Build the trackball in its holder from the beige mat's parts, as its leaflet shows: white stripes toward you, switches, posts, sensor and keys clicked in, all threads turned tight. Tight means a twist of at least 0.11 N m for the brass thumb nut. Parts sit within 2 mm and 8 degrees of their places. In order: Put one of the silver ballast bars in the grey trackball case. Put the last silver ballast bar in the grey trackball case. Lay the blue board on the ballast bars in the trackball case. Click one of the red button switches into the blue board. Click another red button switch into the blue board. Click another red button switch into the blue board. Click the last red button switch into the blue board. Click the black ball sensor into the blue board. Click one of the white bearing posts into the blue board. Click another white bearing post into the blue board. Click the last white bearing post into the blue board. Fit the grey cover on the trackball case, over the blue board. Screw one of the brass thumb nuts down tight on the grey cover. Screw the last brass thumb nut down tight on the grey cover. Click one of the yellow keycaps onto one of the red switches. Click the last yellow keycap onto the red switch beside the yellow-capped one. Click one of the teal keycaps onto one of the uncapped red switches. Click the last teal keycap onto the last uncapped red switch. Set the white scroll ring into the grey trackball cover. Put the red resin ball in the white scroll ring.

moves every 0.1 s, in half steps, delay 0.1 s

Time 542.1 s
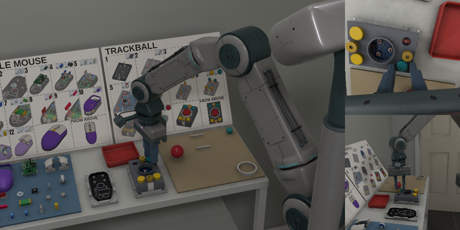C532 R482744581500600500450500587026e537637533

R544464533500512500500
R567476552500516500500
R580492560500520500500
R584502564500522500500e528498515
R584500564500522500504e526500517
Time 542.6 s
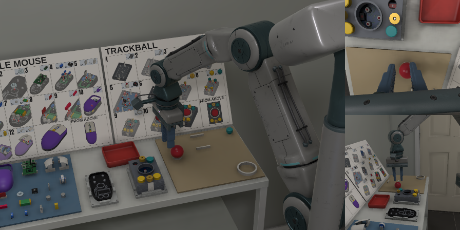C532 R497739591500600500462500592026e544634533

R584498564500520500500e527502521
R585500566500520500500
R585502566500522500500
R584502564500522500500
R584500564500520500500
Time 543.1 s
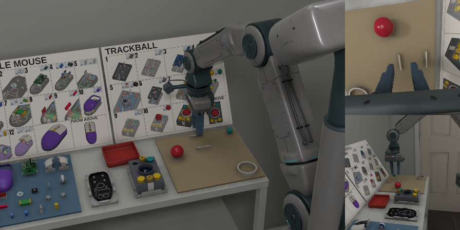C532 R519739608500600500480500598030e552635539

R585500563500520500500
R580502560500520500500
R572506554501518499500
R552522542501514499500
R533536527500510500500
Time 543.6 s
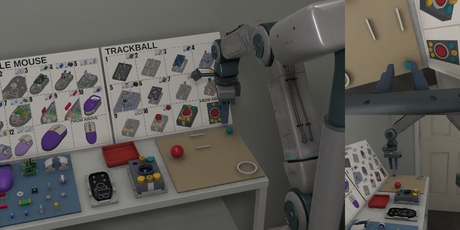C532 R539740623500600500497500600030e559640547

R515536510500504500500
R506526503
R500512500
hold
hold
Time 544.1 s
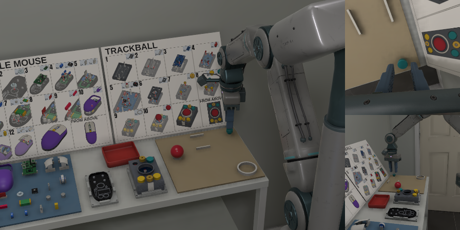C532 R542746625500600500500500600030e560643551

hold
R500512500
R500526500
R501530499
R500524500
R500514500
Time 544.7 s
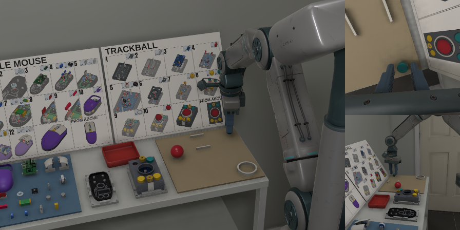C532 R542751625500600500500500600030e559645552

hold
hold
hold
R500498500500500500470
hold
hold
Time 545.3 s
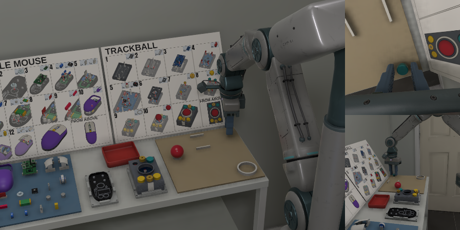C532 R542752625500600500500500600028e559646553

R500500500
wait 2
R499486499
R493470495
R472454482
R448454464
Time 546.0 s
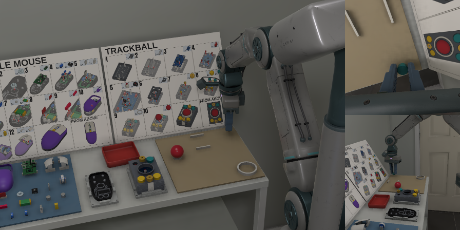C532 R541748624500600500500500600019e559644552

R424466448
R410482438
R405492435
R403492434
R405492433
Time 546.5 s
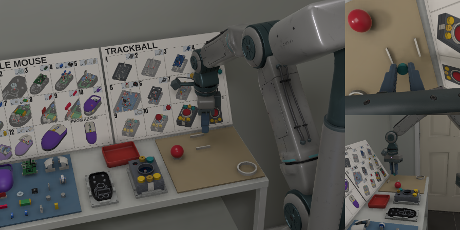C532 R520741610500600500500500600019e552638542

R405492435
R405492435
R403492434
R403492434
R405494435e455504469
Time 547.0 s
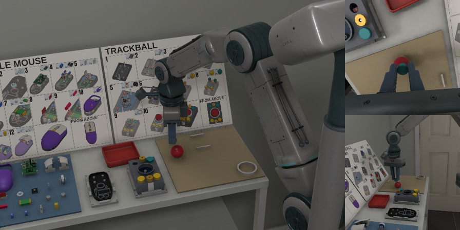C532 R495739594500600500500500600019e542636534

R406494437
R410494438
R426500449
R442508461
R465514477
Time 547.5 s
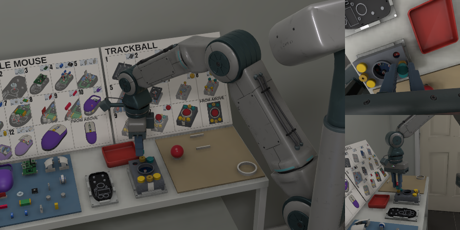C532 R473739579500600500500500600019e531638528

R486518491
R499514499
hold
hold
hold
R501506501
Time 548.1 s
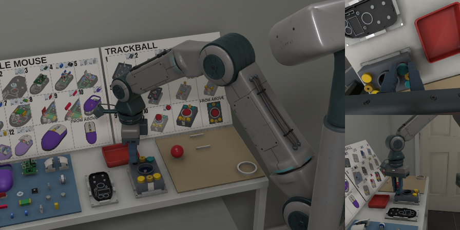C532 R470742577500600500500500600019e528639528

R503514500
R501518499
R501518499
R500516500
R500516500
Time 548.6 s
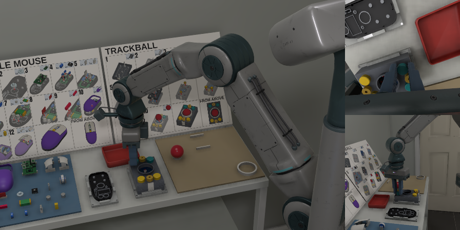C532 R470745577500600500500500600019e528640528

hold
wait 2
R500506500
R500500500500500500510
R500500500500500500506
hold
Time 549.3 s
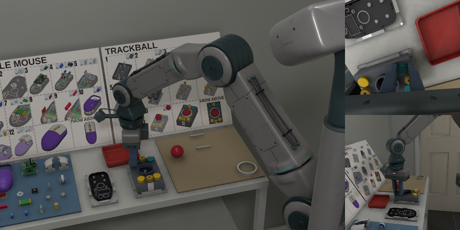C532 R470745577500600500500500600019e528641528

hold
hold
hold
hold
hold
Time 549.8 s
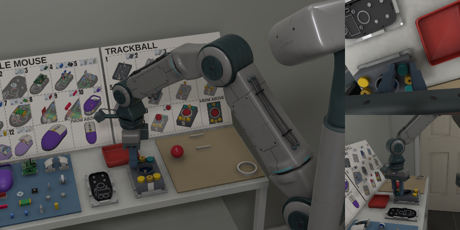C532 R470745577500600500500500600025e528641529

R501498499
R501486499
R506474500500502500500
R528466504500508500500
R558468506500514500500
R586480508500520500500
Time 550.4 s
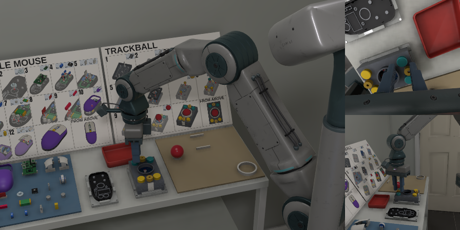C532 R474740577500600500504500600025e530638527

R600492508500522500490
R606500508500524500500
R606502508500526500500
R606502508499526499500
R604502510499524499500
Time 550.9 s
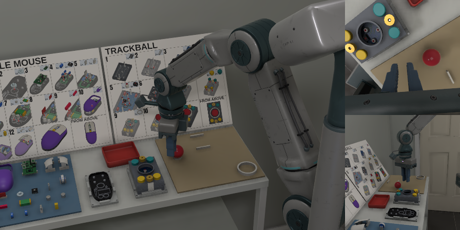C532 R500739579499600501525500597015e543629523

R604500510500524500500
R606500508500524500500
R604500507499524499500
R606502508499524499500
R604502510500526500500
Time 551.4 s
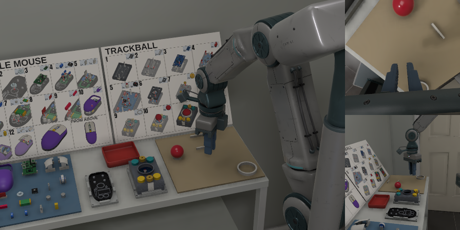C532 R527739581500600500545500589015e554624520

R604502510500526500500
R597502508501524499500
R588508506500520497500
R566524504499514499500
R541538503500510500500
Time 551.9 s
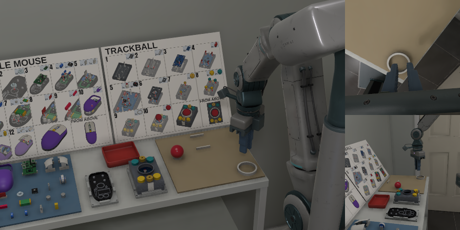C532 R552740583500600500562500578015e562622518

R518536502
R506524500
R500512500
hold
hold
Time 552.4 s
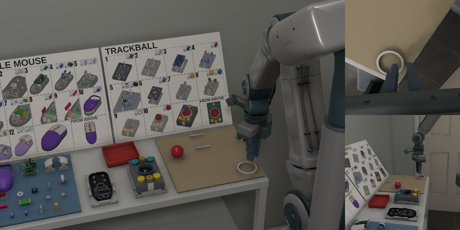C532 R555747583500600500565500576015e563624523

R500500500
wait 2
R500514500
R500526500
R500530500
R500524500
R500514500
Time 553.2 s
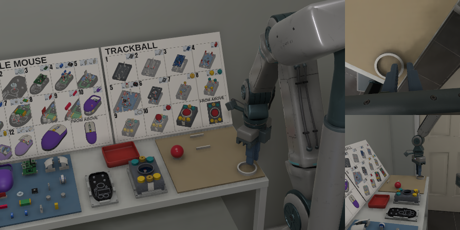C532 R555751583500600500565500576015e562626526

R500506500
hold
hold
R500500500500500500485
hold
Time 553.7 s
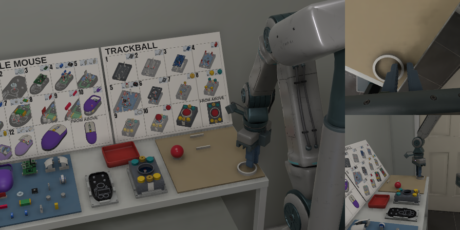C532 R555753583500600500565500576015e561626527

hold
hold
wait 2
R500484500
R494468500
R468454495501500499500
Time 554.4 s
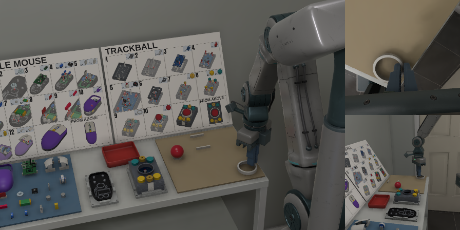C532 R555751583500600500565500576005e561626527

R440452491502502496500
R410462485503504494500
R397478483504504496500
R389486483504504496500
R387488481504504496500
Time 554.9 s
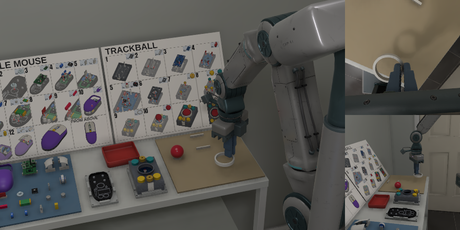C532 R536742580503600503566495575005e557623518

R387488481504502496500
R389488483504502496500
R389488483506504497500
R389488483506504497500e441518489
R392488483504504496500
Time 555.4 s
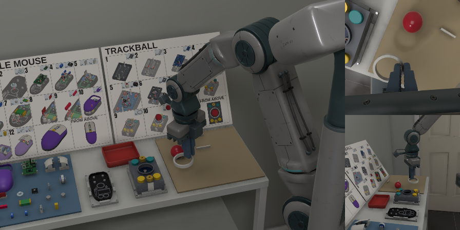C532 R507739576507599507569490572005e545626516

R395490483504504496500
R410492485504502496500
R430496489504502499500
R458506496
R482514498
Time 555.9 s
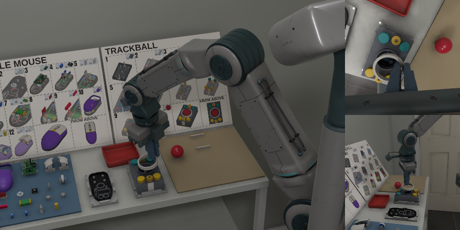C532 R484737572511599511570485570005e531631514

R494510500500500500500
R500504500
hold
hold
hold
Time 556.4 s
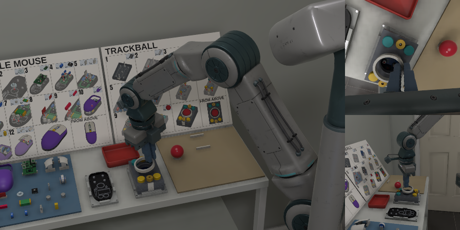C532 R483739572511599511570485570005e529633515

hold
R500506500
R500512500503500500500
R500514500
R501510501
R503506503
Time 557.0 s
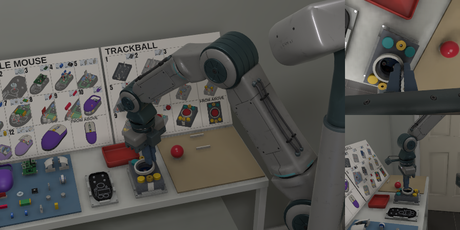C532 R483741572511599512570484570005e528633515

R504502504
R504502504499500501500
R504502504497500503500
R503504503493500507500
R503504503491500508500
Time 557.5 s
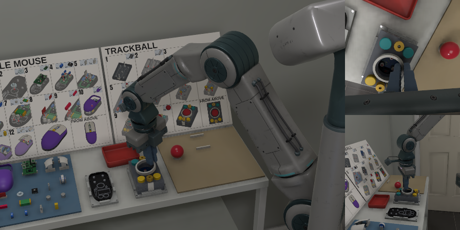C532 R483742573510599510570486570005e528633516

R501506501490500510500
R501506501490500510500
R500506500491500508500
R499506499493500507500
hold
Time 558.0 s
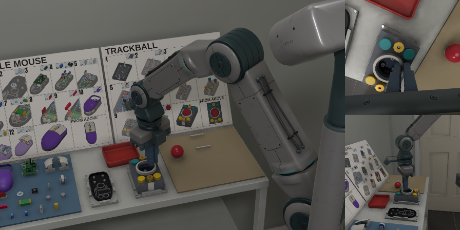C532 R484744574501600502571498571005e531633520

hold
hold
R500500500500500500510
R500500500500500500508
hold
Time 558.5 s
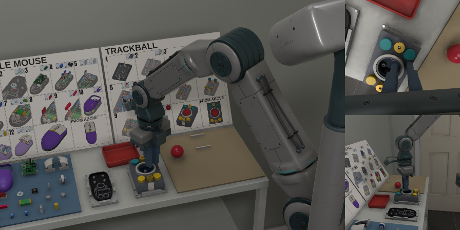C532 R483744573501600501571499571015e532634521

hold
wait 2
R501486501
R505470506
R524458529
R545462554499500501500
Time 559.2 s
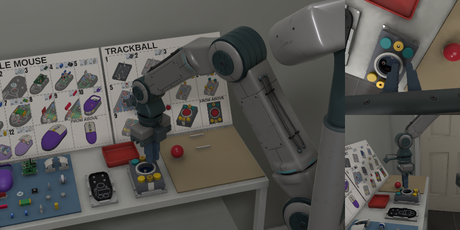C532 R484740574500600501571499571013e533633520

R561476575
R566492580499500501536
R560506570
R546512556
R527518532
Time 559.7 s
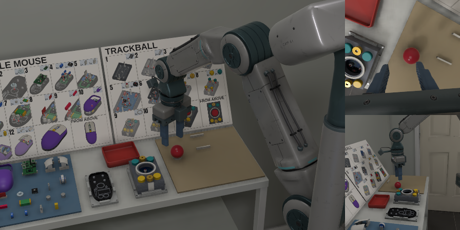C532 R499737592499600500571501571049e540633527

R511520515
R501514501
hold
hold
hold
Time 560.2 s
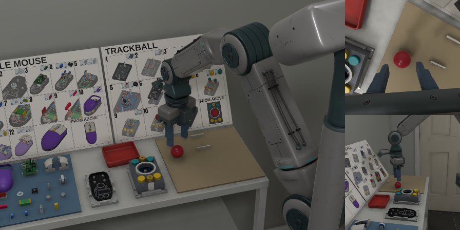C532 R501740595500600500571500571049e540635530

R500512500
R500524500
R500534500
R499536501
R500532500
R500524500
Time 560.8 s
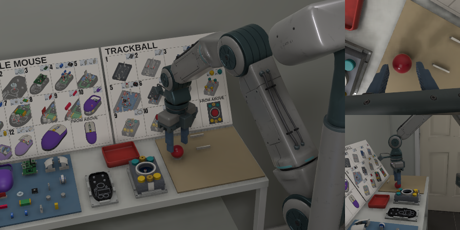C532 R501746595500600500571500571049e538637533

R500512500
R500504500
hold
hold
R500500500500500500460
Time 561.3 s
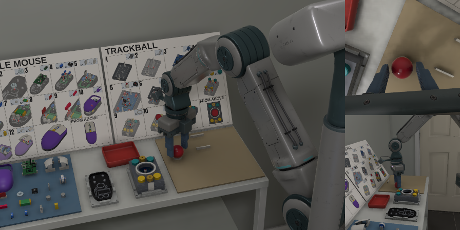C532 R501749595500600500571500571049e537638534

R500500500500500500460
R500500500500500500461
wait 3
R500486500
R497472497
R485454481
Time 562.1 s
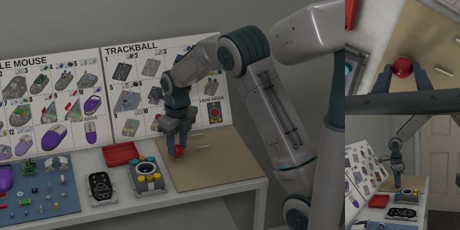C532 R501748595500600500571500571039e537638533

R469448461
R449458439
R438474427
R434484422
R438488424
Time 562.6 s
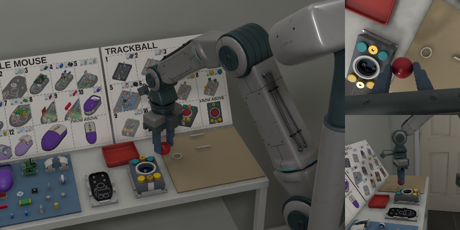C532 R490738582500600500571500571039e537633524

R449490436
R459494450
R476502471
R488510487
R497510497
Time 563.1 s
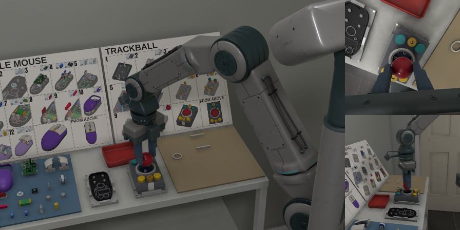C532 R479737569500600500571500571039e534631518

hold
hold
hold
R499508501
R499516501
R500520500
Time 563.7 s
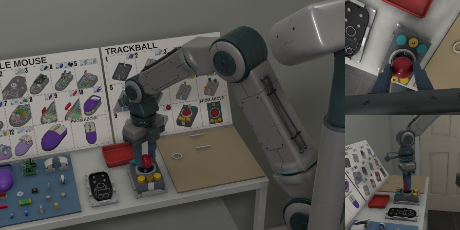C532 R479738569500600500571500571039e533632518

R501520501
R501518499
R500516500
hold
hold
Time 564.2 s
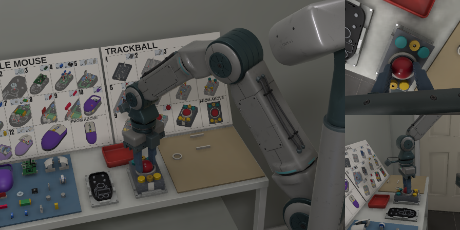C532 R479743569500600500571500571039e531633519

hold
R500500500501500499510
hold
R500500500500500500500
hold
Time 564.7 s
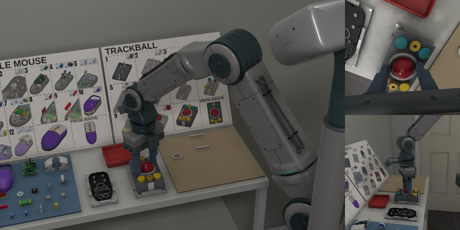C532 R479744569500600500571500571049e531634519

R501498501
R500488500
R500472500
R501444499
R504422496500500500532
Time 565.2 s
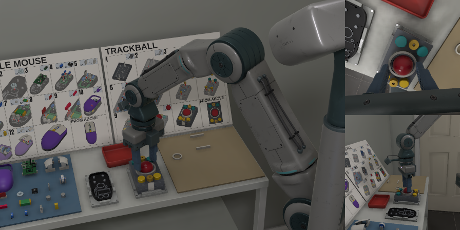C532 R479740569500600500571500571049e532633519

R515412486
R525416477
R529432473
R527448473
R519468480
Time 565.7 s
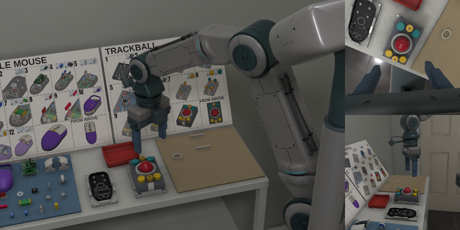C532 R484720564499600500571500571081e542625511

R513480488
hold
R501498499
hold
hold
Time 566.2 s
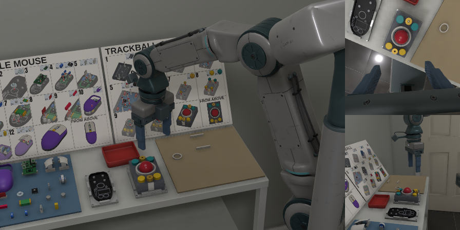C532 R486716562500600500571500571081e546623507

hold
hold
hold
hold
hold
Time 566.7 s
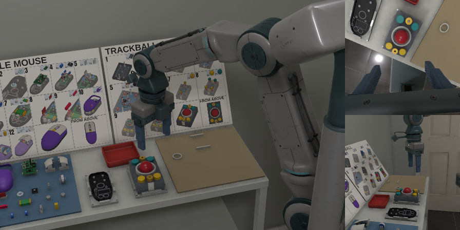C532 R486716562500600500571500571081e546623507

done
